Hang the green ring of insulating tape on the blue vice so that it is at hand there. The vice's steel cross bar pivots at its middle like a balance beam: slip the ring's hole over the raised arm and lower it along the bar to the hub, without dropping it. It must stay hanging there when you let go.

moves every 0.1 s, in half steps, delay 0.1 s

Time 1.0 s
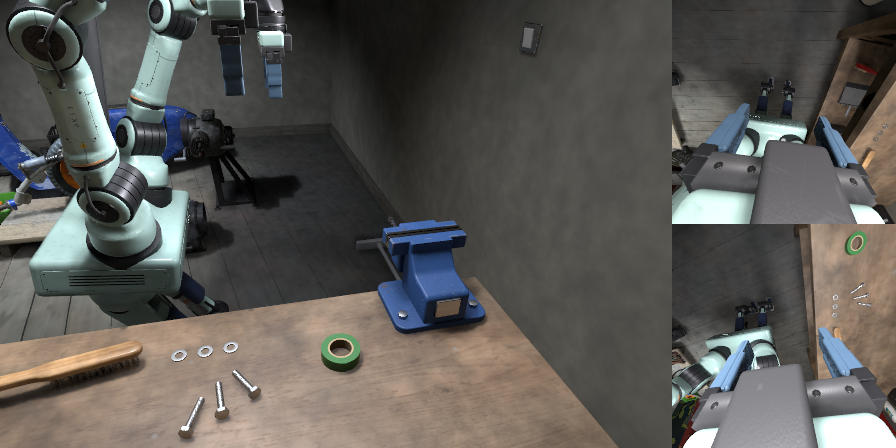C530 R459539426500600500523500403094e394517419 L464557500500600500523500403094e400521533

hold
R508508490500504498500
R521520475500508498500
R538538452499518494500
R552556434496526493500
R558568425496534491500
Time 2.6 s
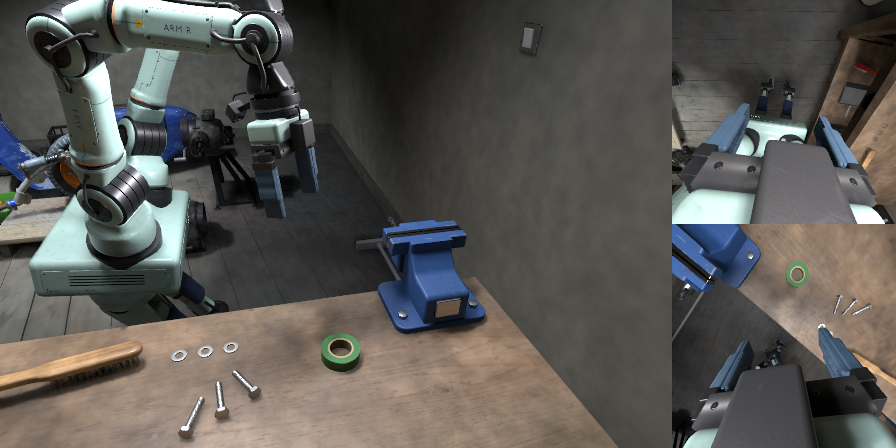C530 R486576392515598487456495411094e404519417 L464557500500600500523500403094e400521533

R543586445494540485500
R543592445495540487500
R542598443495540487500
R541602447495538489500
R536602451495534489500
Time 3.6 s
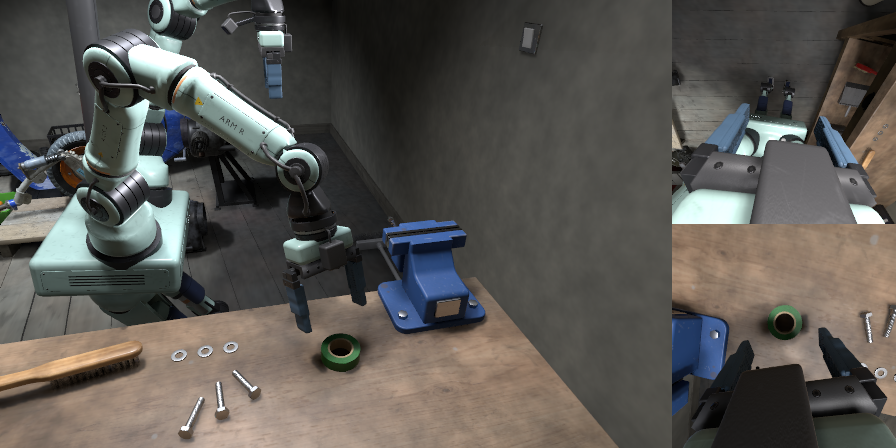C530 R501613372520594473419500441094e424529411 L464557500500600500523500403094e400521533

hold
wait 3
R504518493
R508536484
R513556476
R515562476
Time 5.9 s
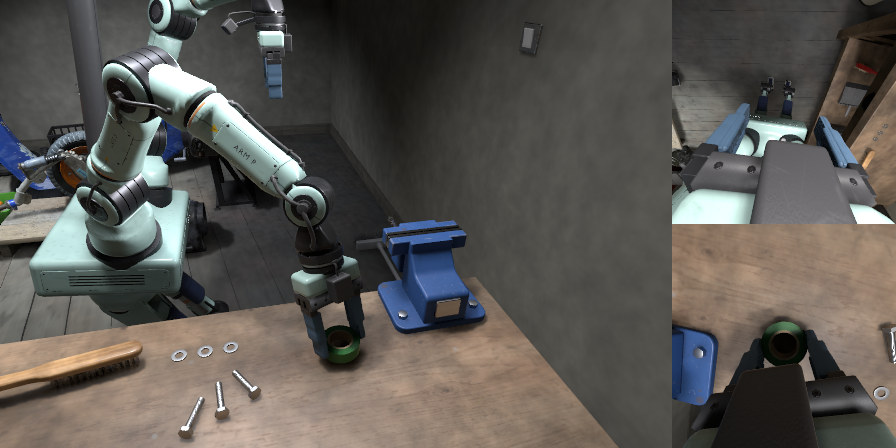C530 R504623369521594472419501441060e430534409 L464557500500600500523500403094e400521533

R510412578510516481500
R514414585511518477500
R520420592513520474500
R524424595514522472500
R530428600514524472500
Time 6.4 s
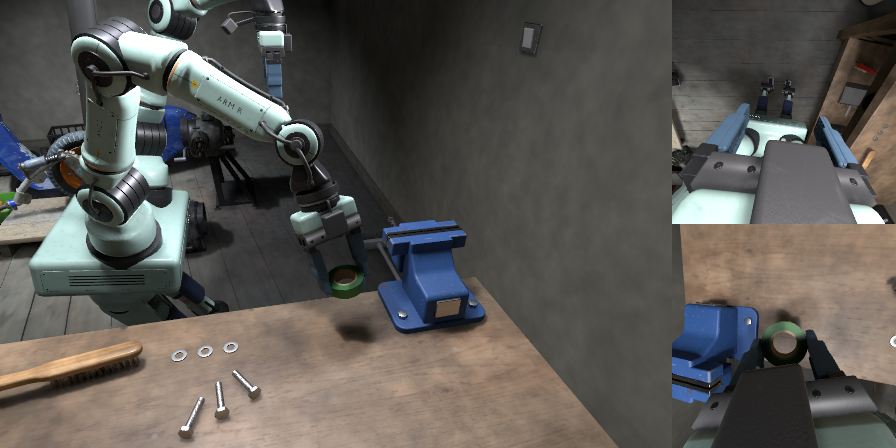C530 R507604387533591476414518453060e419525414 L464557500500600500523500403094e400521532

R534434601514524472500
R539442604514522472500
R545450604514522472500
R549466604513518474500
R553480596510516479500
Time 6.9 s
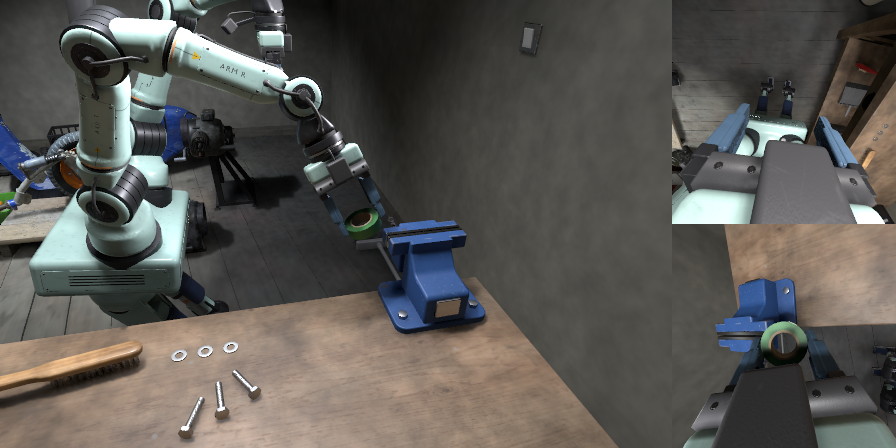C530 R515591409547585478413541472060e414522417 L464557500500600500523500403094e400521533

R547496577507512484500
R538504555504508491500
R521508530503504495500
hold
hold
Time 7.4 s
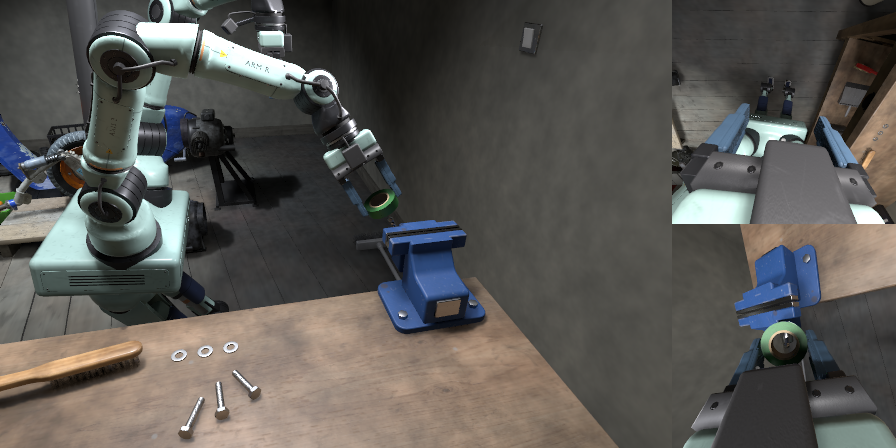C530 R523590423553582478416550480060e421524420 L464557500500600500523500403094e400521533

R500500500
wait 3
R504512516
R509526531
R517542537
R523548529
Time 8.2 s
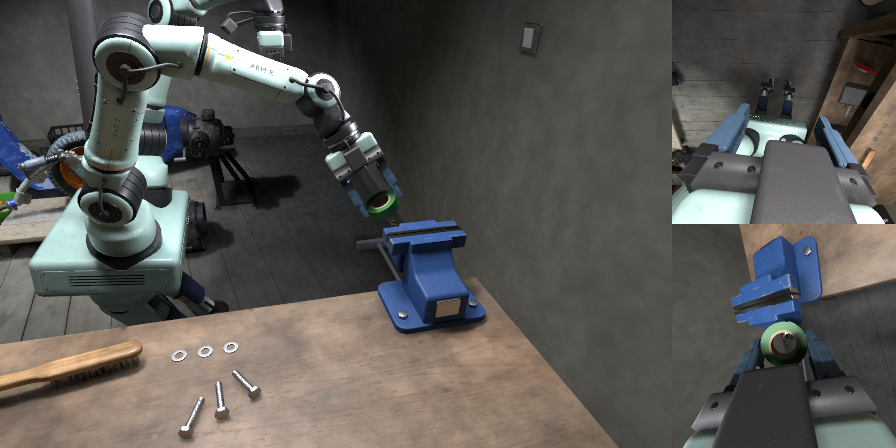C530 R524593426553582478416550480060e422525420 L464557500500600500523500403094e400521533

R525552519
R526548513500498498500
R523544511
R520538514
R518534516e530518503
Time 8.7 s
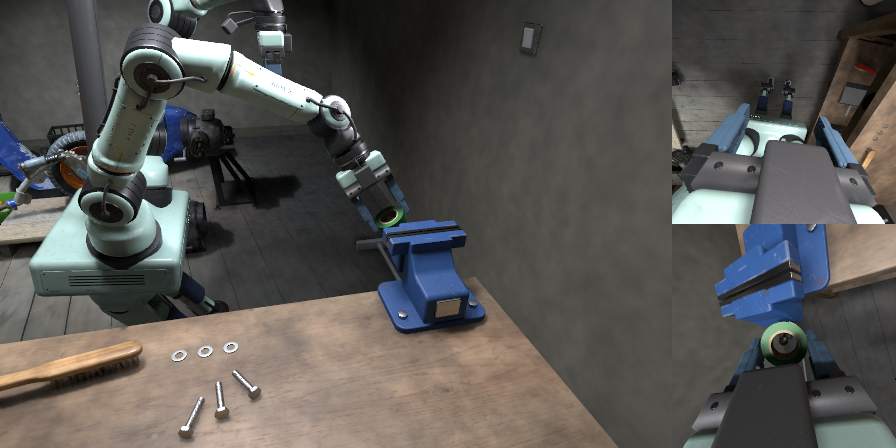C530 R529604430554581478416550479060e430528423 L464557500500600500523500403094e400521533

R516530517e527518502
R515530511
R514528507
R514526505
R512522506
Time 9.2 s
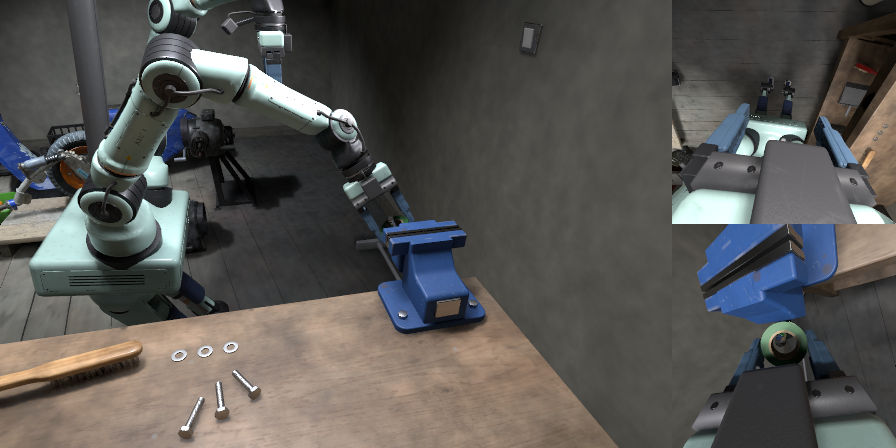C530 R533611433554581478416550479060e436532423 L464557500500600500523500403094e400521533

R507514504
hold
R500500502
R500500502
hold
R500500502500500500534
hold
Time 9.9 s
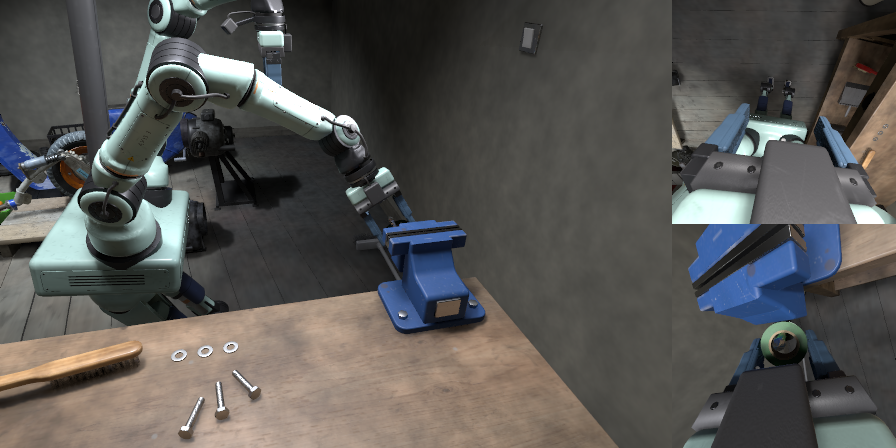C530 R534613433554581478416550479060e438534424 L464557500500600500523500403094e400521533

hold
hold
R498498499
R489482496
R478460493
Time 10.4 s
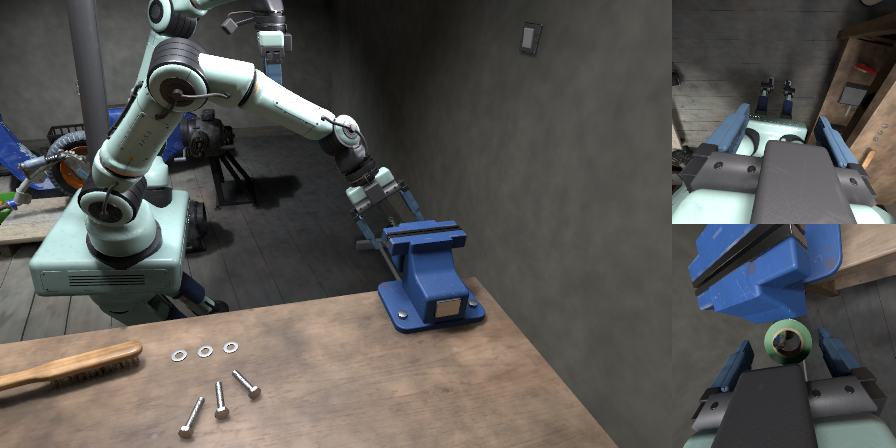C530 R534613434554581478416550479094e438533424 L464557500500600500523500403094e400521533

R463432490
R452416489
R448408488
R448410488
R458426489
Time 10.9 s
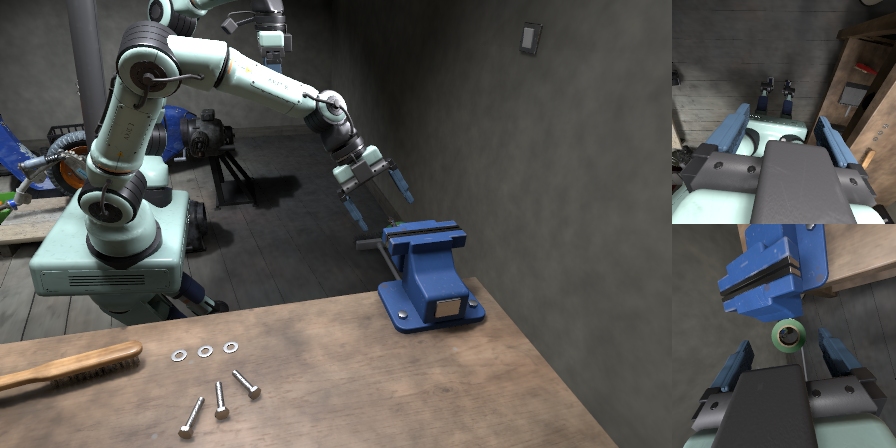C530 R526599432554581478416551479094e427527422 L464557500500600500523500403094e400521533

R470444493
R483470496
hold
hold
hold
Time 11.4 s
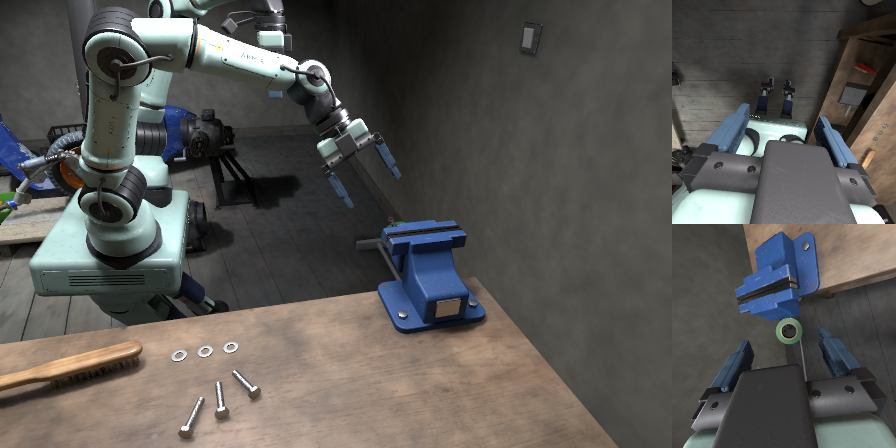C530 R520587430554581478416550479094e419523420 L464557500500600500523500403094e400521533

hold
hold
hold
hold
hold
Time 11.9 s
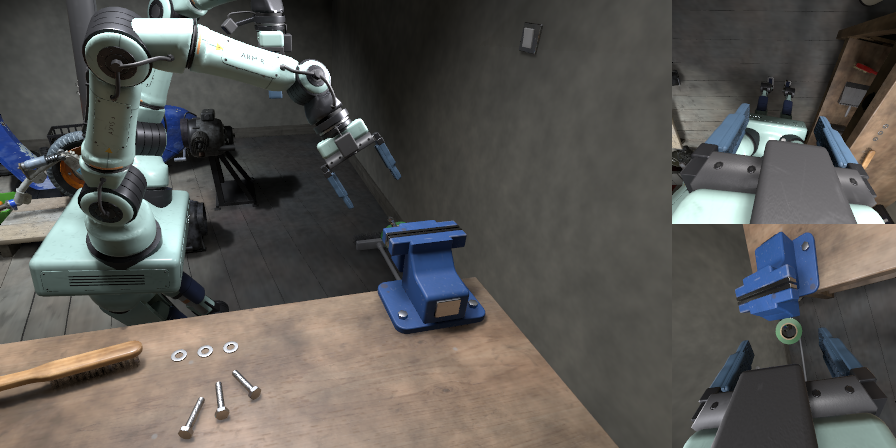C530 R520587430554581478416550479094e419523420 L464557500500600500523500403094e400521533

hold
hold
hold
hold
hold
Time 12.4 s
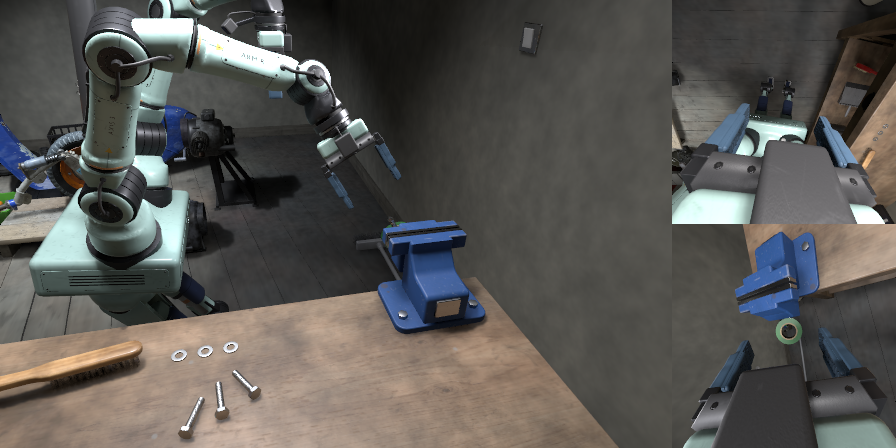C530 R520587430554581478416550479094e419523420 L464557500500600500523500403094e400521533

done
